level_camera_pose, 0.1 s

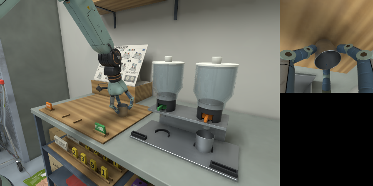R -89 258 664, 15 97 20, 56 -25 79, 51, tips 0 -32 147, 29 17 147, -31 18 147. Base. Camera 311, 0 26 96, 100 0 0
R478564416515597520556475579051t500500500i500500500m500500500 B500500500

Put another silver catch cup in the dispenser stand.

R478564416515597520556475579034t500509497i489492496m513493496
